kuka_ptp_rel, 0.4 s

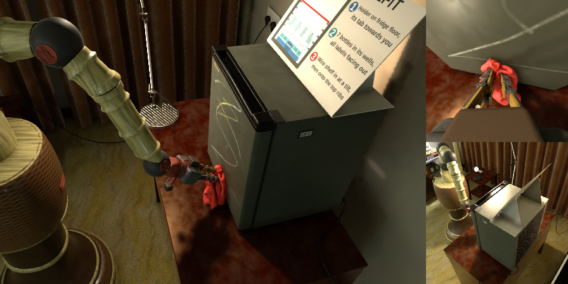R joints 16 27 50 80 -59 -34 26, 736 -72 860, 70 29 -65, 38 -92 0, 15. Torso joints 266. Base. Camera 561 -840 1780, 15 71 -69, 98 -17 5

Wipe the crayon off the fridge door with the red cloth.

PTP_REL {A1 -9.38, A2 -4.67, A3 4.95, A4 1.43, A5 14.22, A6 1.65, A7 -6.61}
GRIP(8.4)
